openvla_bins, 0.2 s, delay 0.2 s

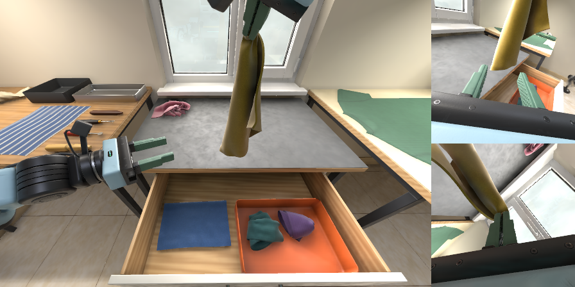R 61 -195 242, 1 -6 100, -86 -50 -2, 2. L -126 13 355, 86 -25 45, 50 58 -64, 53. Base. Head 0 43. Camera 611, 0 -73 -68

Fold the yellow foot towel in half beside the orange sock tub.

128 124 130 137 129 112 2 132 125 126 130 127 127 123 128 128 128 128 128
